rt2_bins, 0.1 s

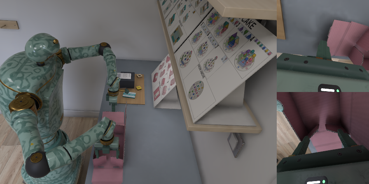R 486 -321 85, 0 -2 -100, 100 1 0, 87. L 482 47 49, 0 -13 -99, 3 -99 13, 0. Base. Camera 584 -935 993, 4 78 -62, 100 0 6

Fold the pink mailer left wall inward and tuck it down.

0 128 128 128 128 128 128 53 128 122 134 115 128 128 255 128 128 128
